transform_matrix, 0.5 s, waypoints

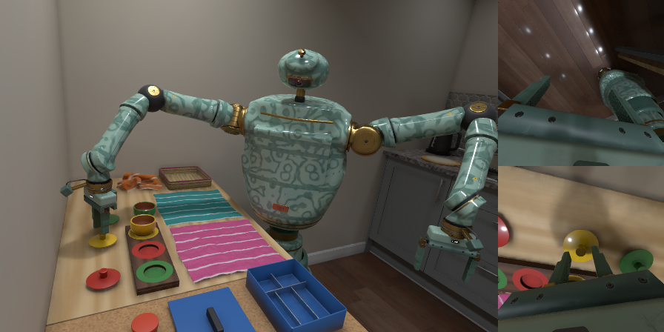R 512 -478 57, 1 -1 -100, -34 -94 0, 39. L 286 497 76, 0 0 -100, 0 -100 0, 110. Base. Camera 1156 176 537, -92 -29 -28, -33 94 10
right matrix: 0.939 -0.344 0.006 0.512 -0.344 -0.939 -0.005 -0.478 0.008 0.003 -1.000 0.057; gripper: 0.039
left matrix: 1.000 0.000 -0.001 0.286 0.000 -1.000 0.000 0.497 -0.001 0.000 -1.000 0.076; gripper: 0.110
base: 0.000 0.000 0.000

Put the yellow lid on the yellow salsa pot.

right matrix: 0.939 -0.345 0.007 0.512 -0.345 -0.939 -0.006 -0.477 0.008 0.003 -1.000 0.028; gripper: 0.036
left matrix: 1.000 0.000 0.000 0.286 0.000 -1.000 0.000 0.497 0.000 0.000 -1.000 0.076
